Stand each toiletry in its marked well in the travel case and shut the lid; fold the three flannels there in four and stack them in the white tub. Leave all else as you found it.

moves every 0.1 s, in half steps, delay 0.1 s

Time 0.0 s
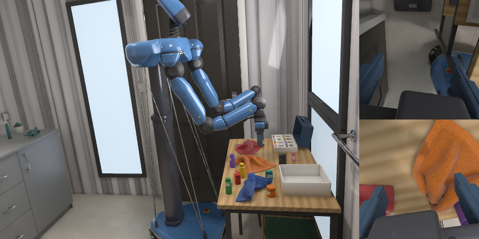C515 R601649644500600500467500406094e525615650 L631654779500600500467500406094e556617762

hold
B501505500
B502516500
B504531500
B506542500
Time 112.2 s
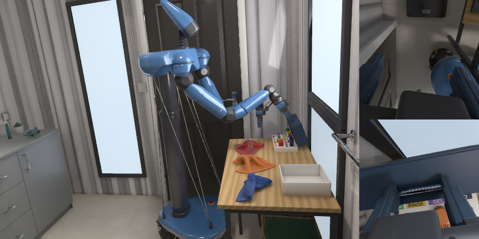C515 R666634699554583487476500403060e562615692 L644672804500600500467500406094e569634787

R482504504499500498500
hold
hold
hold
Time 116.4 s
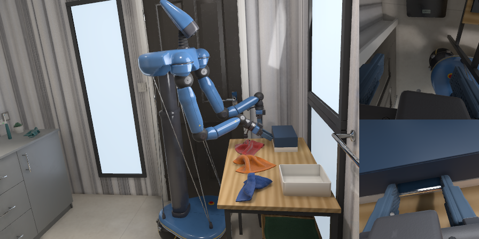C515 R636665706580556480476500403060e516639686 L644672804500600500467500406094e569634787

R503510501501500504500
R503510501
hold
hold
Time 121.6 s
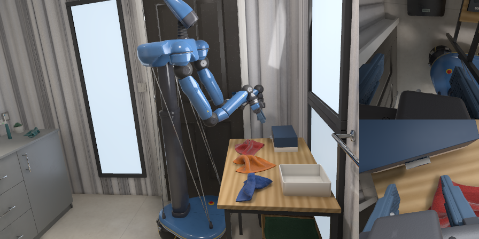C515 R625636709539591486467500406060e535618692 L644657804500600500467500406094e569619787

L500498500 B499483500
B499470500
B499459500
B498450499
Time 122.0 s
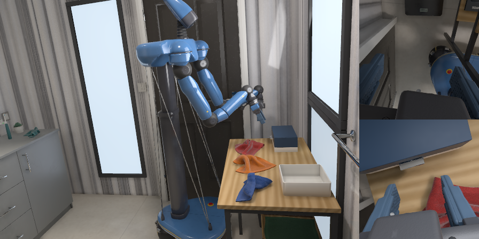C515 R623636704539591485467499406060e533618685 L642658799500600499467499406094e566619781

B498444499
B498442500
B498443500
B498446500
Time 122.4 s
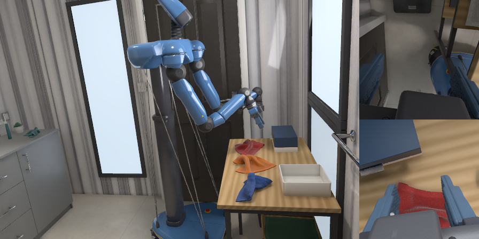C515 R614636679539591486466500406060e524618663 L633657774500600500467500406094e558619758

B498452500
B499460500
B499469499
B499480499
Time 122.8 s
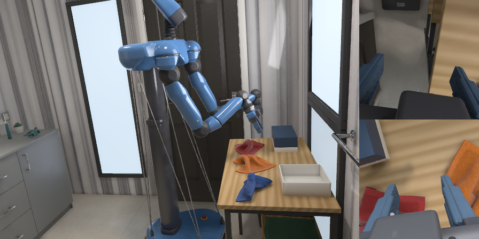C515 R606636659539591486466500406060e516618642 L625657754500600500467500406094e550619738

R502500506
hold
hold
hold
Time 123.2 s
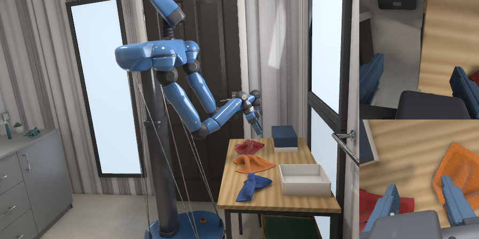C515 R604636654539591486466500406060e514618637 L623657749500600500467500406094e548619733

hold
hold
hold
hold
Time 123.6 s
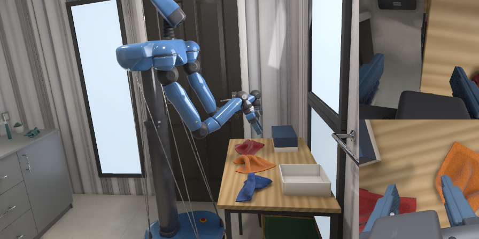C515 R604636655539591486466500406060e514618638 L623657749500600500467500406094e548619733

hold
hold
R493502494501502502500 L498498488502506499496
R485506482501502502497 L491494471503514497492
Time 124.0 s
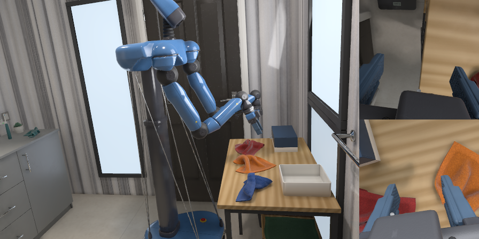C515 R604636655539591486466500406060e514618638 L623657749500600500467500406094e548619733

R474512471501504504500 L487490454505522496500
R465518464502506506495 L484488440507528495492
R463518463505508507500 L484488433506532493500
R463520463503508507500 L484488433506532493496
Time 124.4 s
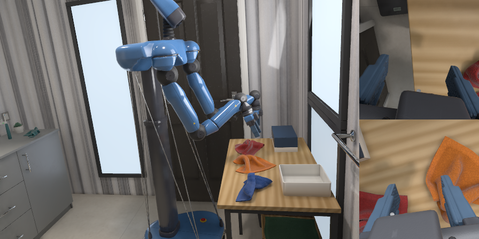C515 R599638649536592486463500407060e510620635 L621655740503600504452505412082e543621729

R463520463503506507500 L484488433507532495500
R464518462503506507497 L484490433505534496496
R464518462502508506500 L486488433506532493500
R463518463502508506500 L485488431506532493496
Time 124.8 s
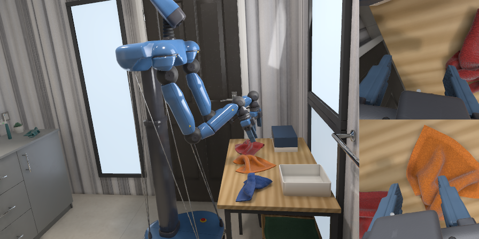C515 R591643641530594487458501409052e503622631 L617653725509599507432511428074e537623725

R462518461503508507500 L483488432506532493500
R463518463503508507500 L484488433507532495500
R467518468502506506500 L487492432505534496500
R472516472502506506497 L490496433503534497495
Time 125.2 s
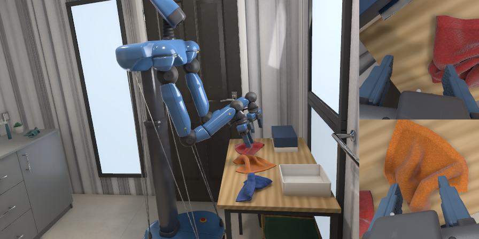C515 R582647632525596487453500412052e496624627 L613650710516598509417518448070e533624721

R480516480504506505497 L495502434502532499500
R484514487504504505500 L499506434501532502500
R486512492504504505500 L502508435500534504500
R486512492503504503500 L502510435500534504496
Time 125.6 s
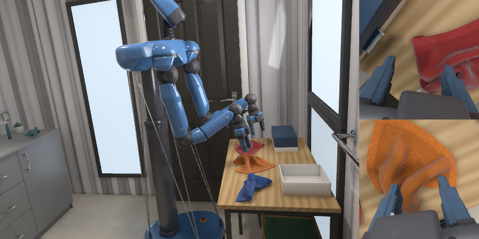C515 R577651627521597489449501414049e492625626 L612650695519598507406520471065e533624718

R486514490503504503500 L502510435500534504500
R486512492504504505500 L501508434499534503497
R486512492504504505500 L499508434499534503500
R486512490503504503500 L500508436501534504500
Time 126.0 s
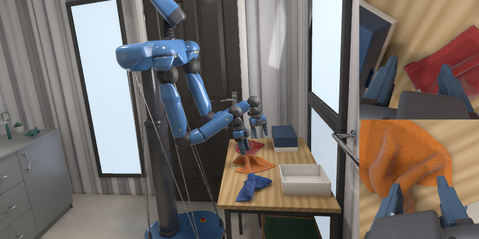C515 R574654626517598491447502415049e490625625 L612653680517598502402517497058e536622714

R486514490505504502500 L502508435501534504500
R486512492506504504500 L501510434499532503495
R486512492504506505500 L499510434499532503500
R486514492503506503500 L500508436500534504500
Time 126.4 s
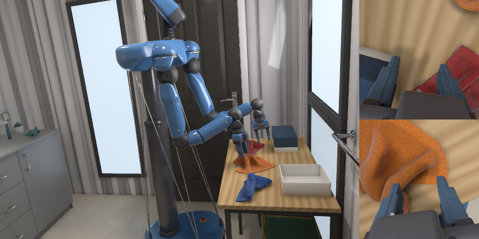C515 R571656624514599494444503417049e487625625 L612655665515599499404514523053e540620708

R486514492503504503500 L500508436500534504500
R486512490503504503497 L500508436501534502495
R486512490504504505500 L500508436501534502500
R486512492504504505500 L500508436500532504500
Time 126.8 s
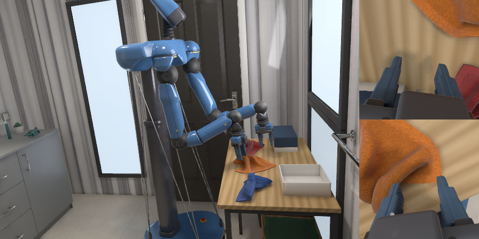C515 R568660622512599496441504420049e485626624 L612657651511599496413512548048e545617701

R486512492503504503500 L500508436500532504500
R486514492505504502500 L500510436499534503500
R488516492506504504500 L500518442501532504500
R489520493506504504500 L498526449507530508497
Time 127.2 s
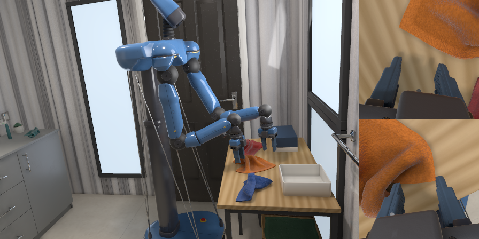C515 R565663620509600500438505422046e483626624 L612659636507600494428509569048e550612693

R492528495506504504500 L497538458512528510497
R492532496506506504500 L497546469514524510500
R495526498 L497538480512518508500
R496518500503502501500 L498526488508512505500
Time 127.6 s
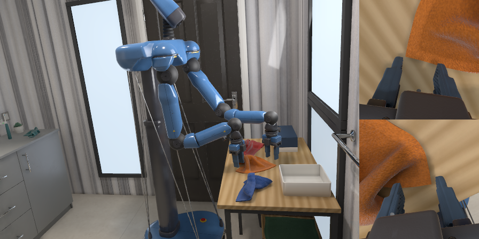C515 R563669619505600504435507424046e482626624 L611668627499600502444498583045e556603683

R498508501 L498512494503506503500
hold
L499500503500500500500
hold
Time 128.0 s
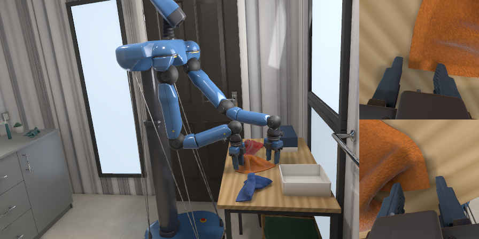C515 R562671618505600505434507425046e481626624 L611671625496600506449493586045e559599679

L500500500
hold
R499500498
hold
R497500499
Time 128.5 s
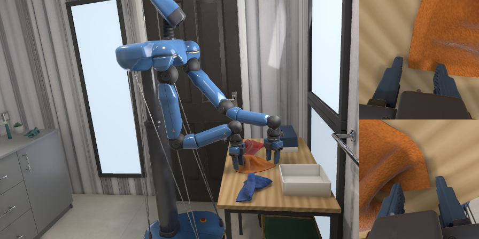C515 R562671618505600505434507425046e481626624 L611671625496600506449493586045e559599679

hold
hold
hold
R500506500 L498506501
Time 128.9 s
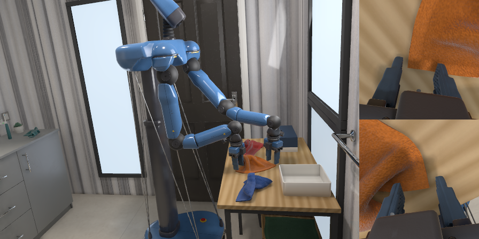C515 R562671618505600505434507425046e481626624 L611671625496600506449493586045e559599679

R500512500 L497514499
R500518500 L497518499
R500522500 L497520499
R500518500 L500518500
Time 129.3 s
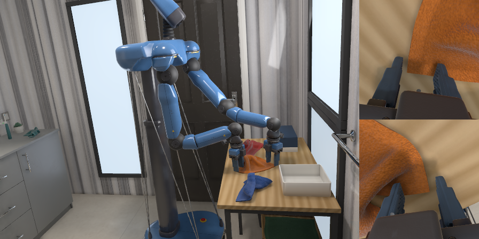C515 R562674618505600505434507425046e481626624 L611674625496600506449493586045e559598678

R500512500 L500512500
R500508500 L500506500
R500504500 L500504500
R500502500
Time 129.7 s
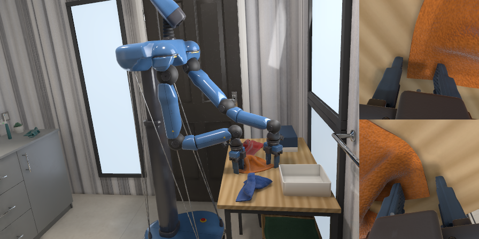C515 R562677618505600505434507425046e480626624 L611677625496600506449493586045e560597677

hold
hold
R501500502500500500495 L499502503500500500496
R504500505 L497500503500500500493
R504498505500500500493 L496500506
